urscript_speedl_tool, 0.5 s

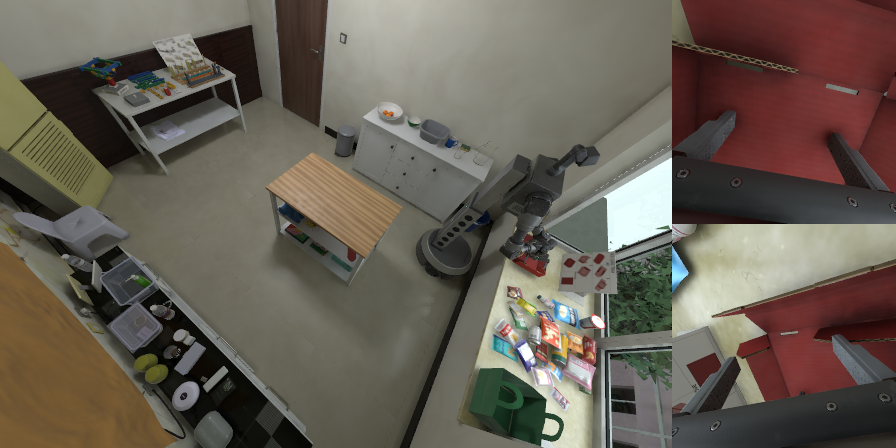R 1788 1468 713, 35 89 -29, -68 46 57, 110. L 1865 1544 841, 6 99 8, 81 0 -58, 110. Base. Camera 2180, 10 83 55, 99 -12 0

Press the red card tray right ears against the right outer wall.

speedl(in_tool([-0.001, 0.011, 0.025, -0.32, -0.01, -0.03]), a=5) # right
rq_move(56) # right
speedl(in_tool([0.000, 0.000, 0.000, 0.00, 0.00, 0.00]), a=5) # left
rq_move(0) # left
set_base([0.000, 0.000, 0.000])
